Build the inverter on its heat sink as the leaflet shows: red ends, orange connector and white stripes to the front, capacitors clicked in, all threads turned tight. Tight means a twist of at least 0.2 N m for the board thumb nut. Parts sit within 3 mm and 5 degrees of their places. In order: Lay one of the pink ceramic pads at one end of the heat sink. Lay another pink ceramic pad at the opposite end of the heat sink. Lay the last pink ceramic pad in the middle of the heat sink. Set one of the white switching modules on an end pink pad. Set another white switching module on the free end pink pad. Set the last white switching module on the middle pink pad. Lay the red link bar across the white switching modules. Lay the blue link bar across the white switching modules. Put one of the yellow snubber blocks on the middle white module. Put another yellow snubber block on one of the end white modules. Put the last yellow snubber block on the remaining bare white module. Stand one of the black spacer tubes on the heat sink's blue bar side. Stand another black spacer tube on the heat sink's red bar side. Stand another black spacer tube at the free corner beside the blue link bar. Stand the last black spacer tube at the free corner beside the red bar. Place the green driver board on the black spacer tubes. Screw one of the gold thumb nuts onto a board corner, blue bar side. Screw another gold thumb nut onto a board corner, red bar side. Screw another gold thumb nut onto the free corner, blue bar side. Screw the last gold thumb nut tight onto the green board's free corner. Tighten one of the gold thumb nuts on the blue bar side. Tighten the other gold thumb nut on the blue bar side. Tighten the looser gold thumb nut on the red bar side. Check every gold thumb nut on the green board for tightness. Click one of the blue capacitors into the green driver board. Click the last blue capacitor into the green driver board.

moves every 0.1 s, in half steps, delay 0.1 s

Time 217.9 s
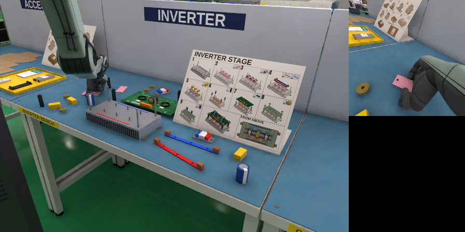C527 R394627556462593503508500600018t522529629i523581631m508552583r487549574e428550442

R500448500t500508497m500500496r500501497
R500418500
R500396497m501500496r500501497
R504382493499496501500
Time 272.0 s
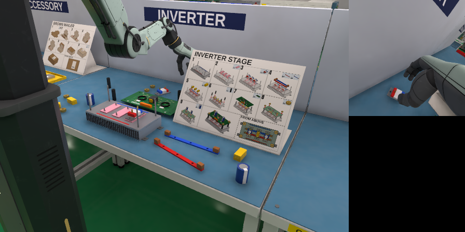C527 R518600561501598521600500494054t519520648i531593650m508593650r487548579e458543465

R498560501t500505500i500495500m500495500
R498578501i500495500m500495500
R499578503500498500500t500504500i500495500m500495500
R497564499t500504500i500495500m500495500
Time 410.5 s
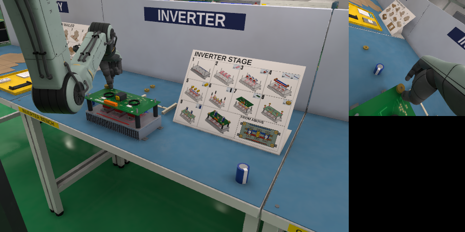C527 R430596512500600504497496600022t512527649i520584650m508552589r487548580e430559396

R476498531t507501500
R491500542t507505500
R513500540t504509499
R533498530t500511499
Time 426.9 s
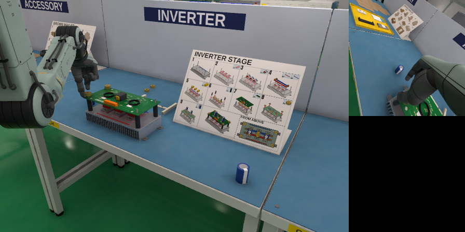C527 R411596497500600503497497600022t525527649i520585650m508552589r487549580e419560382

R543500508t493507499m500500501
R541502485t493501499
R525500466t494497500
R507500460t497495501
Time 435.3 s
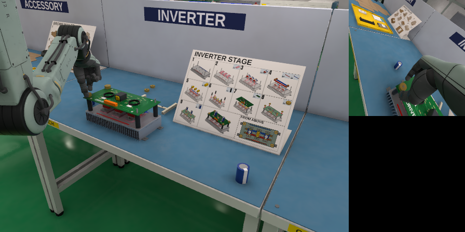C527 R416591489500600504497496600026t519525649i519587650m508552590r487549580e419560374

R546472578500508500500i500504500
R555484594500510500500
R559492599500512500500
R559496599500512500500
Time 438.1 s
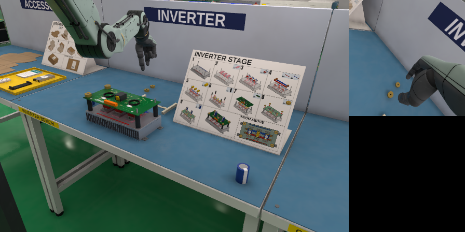C527 R463591563501600504523496597031t519522649i519591650m508552590r487549580e443539447

hold
hold
hold
hold
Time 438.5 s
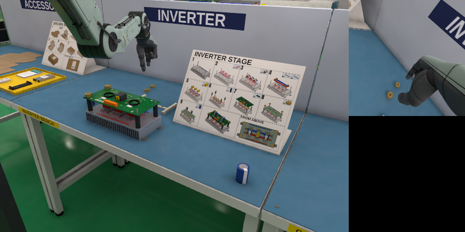C527 R464592564501600504523496597031t519522649i519591650m508552590r487549580e443539447

hold
R502528503t500503500i500497500
R502556503t500507500i500494500
R502580499i500493500
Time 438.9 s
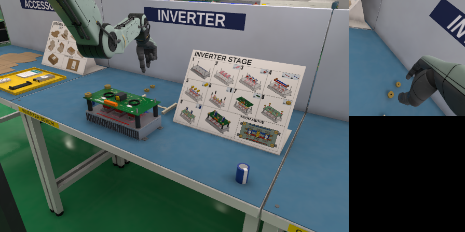C527 R464598564501600503523496597027t519525649i520589650m508552590r487549580e443539447

R502592499t500505500i500493500
R502592499t500504500i501493500
R500580500503500500500t500504500i501493500
R500558500t500505500i501493500
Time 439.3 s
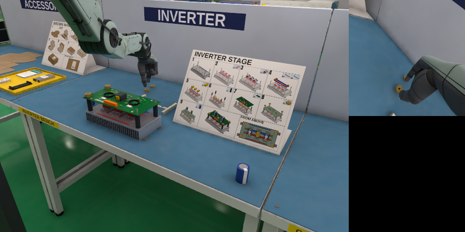C527 R465617564501600504523496597016t519531649i520580651m508552590r487549580e444536451

R500540500t500505500i500493500
R500518500t500505500i501493500
Rt500500499i501493500
Rt500504499i501495498m500500499
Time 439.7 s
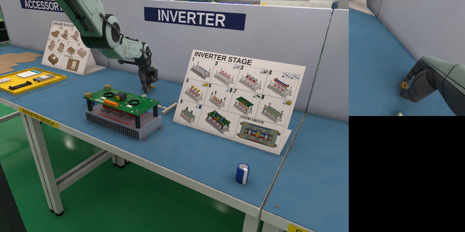C527 R465622564501600504523495597010t519534649i521574651m508552590r487549580e444534453

Rt501509498i501492497m500500497r500500497
Rt501514497i501490496m500499496r500500496
Rm500500496
Rt501513497i502488497m500500496r500500497
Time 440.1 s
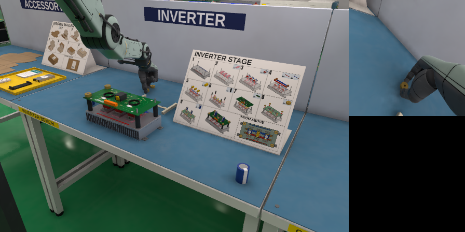C527 R465622564501600504523496597008t519535649i521573650m508552586r487549576e444534453

Rm500500496r500500497
Rm500500496r500500497
Rt502513497i502488496m500500496r500501497
R500498500m500500496r500501497
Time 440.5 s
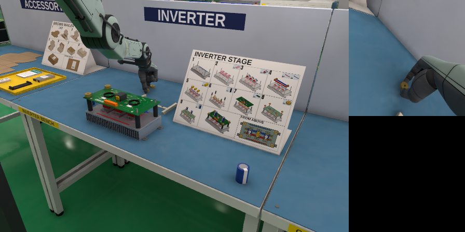C527 R465622564501600504523496597008t519535649i521573651m508552581r487549572e444534453

R500488497
R502474493m500501497r500501497
R506472475500498500500
R509472458500496500500
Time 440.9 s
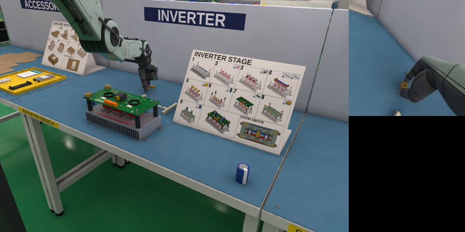C527 R465618562501600505522495597009t519535649i521573650m508553577r487550569e444538448

R511474442500494500500t502512497m500501499r499501499
R514472432500494500500
R514472422498494501500
R517470415498492501500
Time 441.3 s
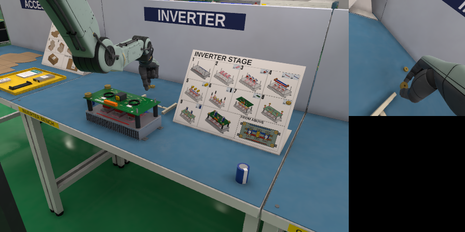C527 R468611547501600505518495598010t520535649i521572650m508554576r486551568e442549431

R520468403498492501500
R523466393498492501500
R523464390498490501500
R523462390497490500500
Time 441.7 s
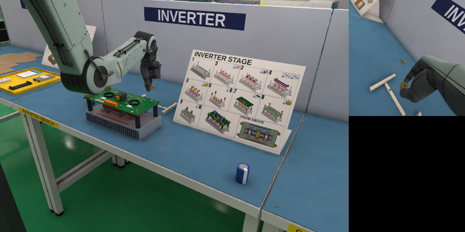C527 R472604524500600505511495599010t520535649i521572650m508554576r486551568e440556412

R523464390497490500500
R523466390498490501500
R523464390498490501500
R523464390497490500500
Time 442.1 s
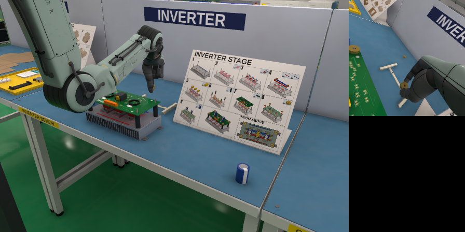C527 R477595500500600506504494600010t520535649i521572650m508554576r486551568e435559396

R521466397496492501500
R518472407497492502500
R515482424498494501500
R513492443497496500500
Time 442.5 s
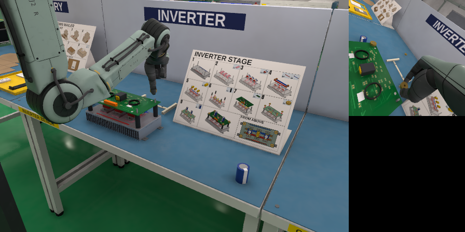C527 R481589480500600506498494600010t520535649i521572650m508554576r486551568e430560387

R508498467
hold
R502500499498498501500
hold
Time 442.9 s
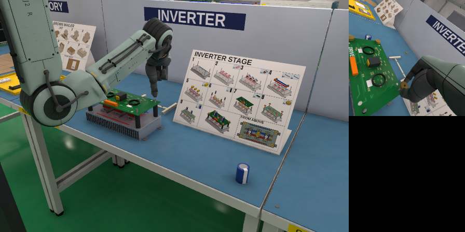C527 R482589475500600505496495600010t520535649i521572650m508554576r486551568e429560386

hold
hold
R498500501497500500500
R500502503494500499500
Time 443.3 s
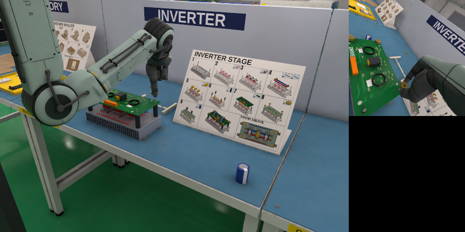C527 R482589475500600504496496600010t520535649i521572650m508554576r486551568e429560387

R501504502496500498500
R503508500
R500510500
R500510500
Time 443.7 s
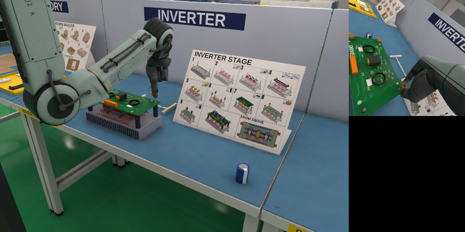C527 R482590476501600502496498600010t520535649i521572650m508554576r486551568e430560387

R500508500
R500510500
R500510500
R499510498
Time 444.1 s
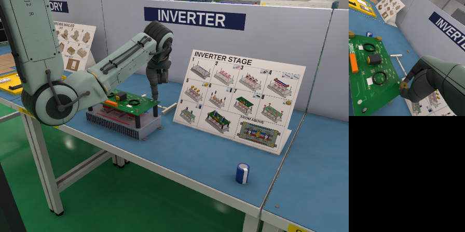C527 R482593476501600502496498600010t520535649i521572650m508554576r486551568e429560387

R499510498
R500510500
R500510500
R500510500
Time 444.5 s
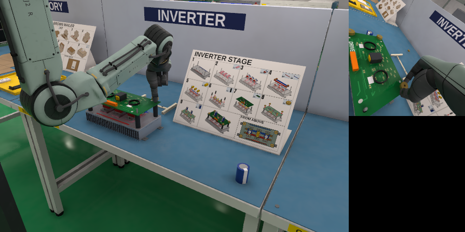C527 R482595476501600502496498600010t520535649i521573650m508554576r486551568e429560386

hold
hold
hold
R500502500501500502500t501508498i501493498
R499502498504500502500t500501500i500499500
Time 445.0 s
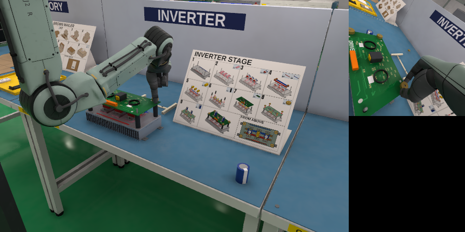C527 R482595476500600503496497600010t520535649i521573650m508554576r486551568e429560386

Rt500499500i500501500
R500502500
Rt500499500i500500499
Rt500499500i500501500
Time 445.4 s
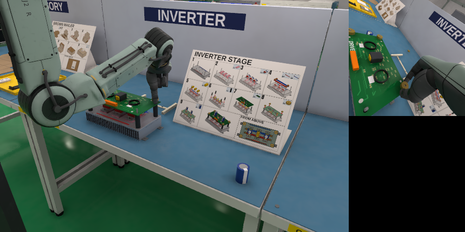C527 R482596476500600504496496600012t520533649i521575650m508554576r486551568e428560386

Rt500496500i499504500
R500500500t500492500i498509500m500501504r500498505
R499500508t500494500m500498508r500499506
R495500516t500498500m500496507r501499506
R483500518t500502500i500501500m500499507r501499506
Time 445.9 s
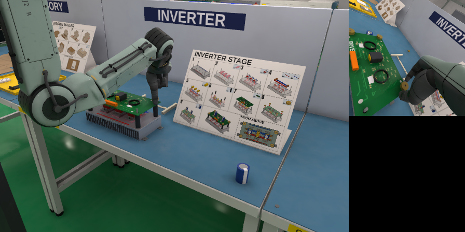C527 R482596477500600504496496600023t519526649i520583650m508553582r486550573e429560386

R473500520r500499505
R477498530t501506499m499502504r500499504
R491498539t502508499m499500503
R516500538t500510499
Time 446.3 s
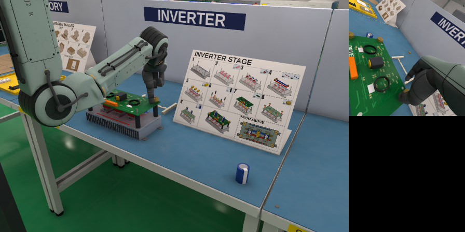C527 R477596482500600503496497600027t521523650i520584650m508553587r486548579e430560387

R533500528t497509498
R542500506t494506499m500500501
R541500485t492500499
R526500468t493496500
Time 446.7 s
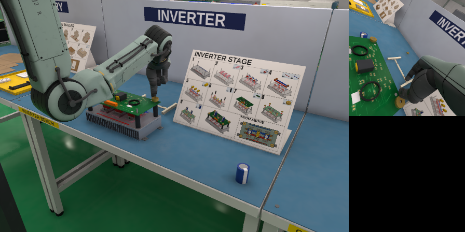C527 R483596486500600504496496600012t522537647i520584650m508552589r487548579e434560392

R506500461t495493501
R485500464t498493501
R469502476t501493502
R461502494t505494502
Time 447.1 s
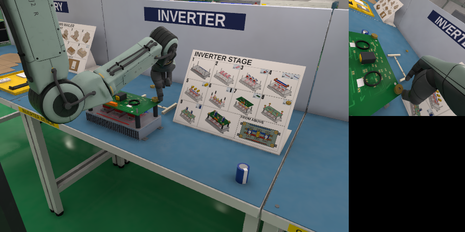C527 R484596479500600504496496600019t513530648i520584650m508552589r487548579e430560387

R462500513t507498501
R476500531t508502500
R494500542t506506499
R514500539t503509499
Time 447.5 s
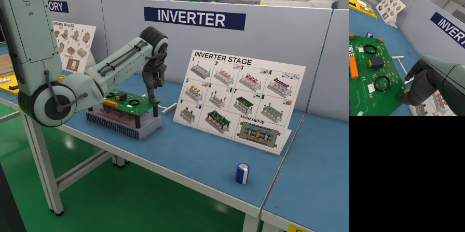C527 R478596482500600504496496600028t521520650i520584650m508552589r487548579e430560387

R532498529t499510499
R542498509t494508499
R542500486t491503499
R527502470t490497500
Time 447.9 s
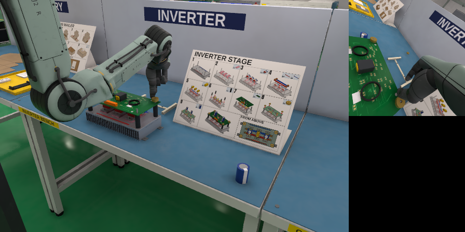C527 R483596486500600504497496600012t525536647i520584650m508552589r487548579e434560392

R509502461t492492501
R487500462t496490502
R468500474t500489502
R460502493t503492502
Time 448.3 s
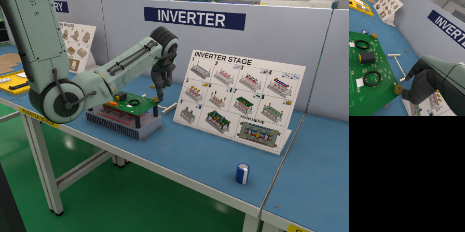C527 R484595479500600504496496600018t513531648i520584650m508552589r487548579e430560387

R462502513t506496501
R476500531t507501501
R493500540t507505500
R514500539t504509499
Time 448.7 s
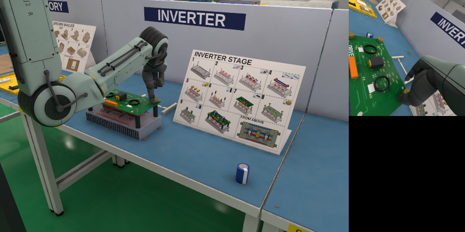C527 R478596482500600503496496600031t520518650i520584650m508552589r487548579e430560387

R532498529t500512499
R542498509t494511499
R544498489t490507499
R530500470t488499500
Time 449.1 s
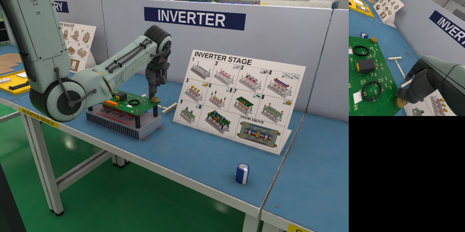C527 R483596486500600504497496600013t527536648i520584650m508552589r487548579e434560392

R510502460t491493500
R487502462t494490501
R468502474t498489501
R461502494t502491502
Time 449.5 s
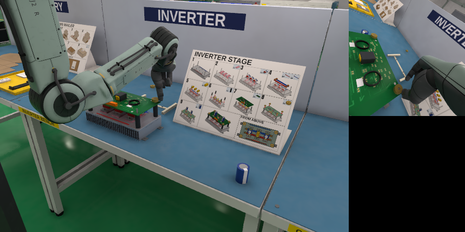C527 R484596479500600504496496600017t512532647i520584650m508552589r487548579e430560387

R462500513t506496501
R474500529t508501501
R491500542t508506500
R514500539t505509500
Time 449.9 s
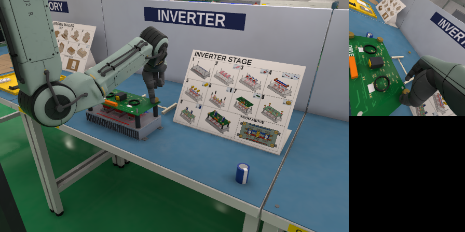C527 R478596482500600503496497600031t519518649i520584650m508552589r487548579e430560387

R533498530t500512499
R543498511t495511499
R544500489t490508499
R530500470t489500499
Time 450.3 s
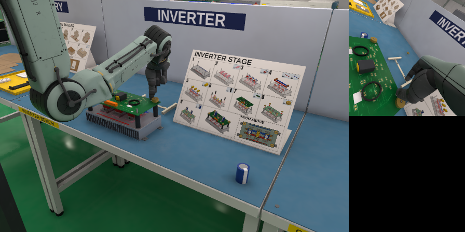C527 R483596486500600504497496600013t527536648i520584650m508552589r487548579e434560392

R510500460t491494500
R485500464t495491501
R470502470t498490502
R476504475t503492502
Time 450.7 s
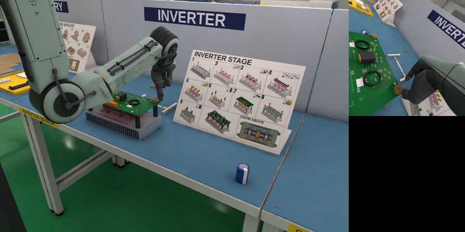C527 R484595479500600504496496600017t513532647i520584650m508552589r487548579e430560387

R490504480t506496501
R500502490t505499501
Rt503501500
Rt502502500
